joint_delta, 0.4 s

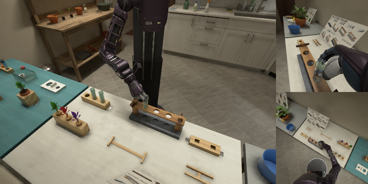R joints 12 29 -23 103 47 -57 24, 476 -81 199, -7 51 -86, 99 17 1, 23, tips 13 21 104, 20 56 105, 5 57 106, -9 36 47, -18 35 43. Torso joints 867. Base. Camera 1035 -156 724, -75 5 -66, 7 100 0

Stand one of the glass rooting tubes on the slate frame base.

R485481482413512578435485t500512497i499496499m500492497r500499500l501499501 B500500500
